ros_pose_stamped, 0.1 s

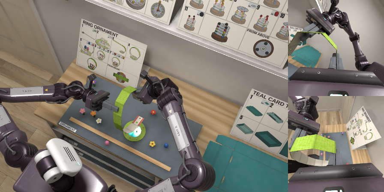R 537 -20 1222, 6 69 -72, 100 -3 6, 1. L 417 10 1239, -3 -99 12, -82 9 57, 0. Base. Camera -43 -370 2398, 43 23 -87, 46 -89 -1
right_pose: {position: {x: 0.5374, y: -0.0195, z: 1.2218}, orientation: {x: -0.656, y: -0.654, z: -0.287, w: 0.243}}
right_gripper: {position: 0.0006}
left_pose: {position: {x: 0.4174, y: 0.0097, z: 1.2388}, orientation: {x: 0.584, y: -0.318, z: 0.334, w: 0.668}}
left_gripper: {position: 0.0004}
base: {forward: 0.0000, left: 0.0000, turn_left: 0.000}

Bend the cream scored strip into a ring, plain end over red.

right_pose: {position: {x: 0.5370, y: -0.0179, z: 1.2232}, orientation: {x: -0.671, y: -0.672, z: -0.264, w: 0.170}}
right_gripper: {position: 0.0004}
left_pose: {position: {x: 0.4124, y: 0.0189, z: 1.2378}, orientation: {x: 0.553, y: -0.281, z: 0.305, w: 0.722}}
left_gripper: {position: 0.0000}
